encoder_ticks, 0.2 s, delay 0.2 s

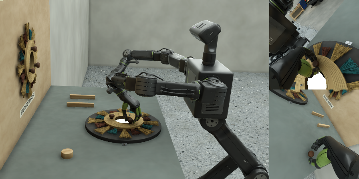R joints 89 75 -98 48 132 -74 -80, 458 -587 883, 0 0 -100, 70 71 0, 34, tips 14 22 124, 24 71 125, 7 71 125, -10 41 66, -21 39 59. L joints 97 10 -104 77 126 -105 -134, 401 50 902, 0 0 -100, 94 -34 0, 26, tips 16 -26 124, 24 -67 125, 6 -67 125, -10 -42 56, -22 -42 51. Torso joints 359. Base. Camera 508 1628 1580, -7 -95 -31, -100 6 6
3061,2898,937,2597,3550,1207,1143,34,14,22,124,24,71,125,7,71,125,-10,41,66,-21,39,59,3148,2166,867,2926,3479,849,528,26,16,-26,124,24,-67,125,6,-67,125,-10,-42,56,-22,-42,51,359,0,0,2048

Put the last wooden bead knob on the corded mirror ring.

3060,2898,937,2597,3550,1208,1142,34,14,22,124,24,71,125,7,71,125,-10,41,66,-22,39,59,3150,2328,865,3024,3582,1119,950,33,16,-23,124,24,-70,125,6,-71,125,-10,-40,61,-22,-40,55,359,0,0,2048
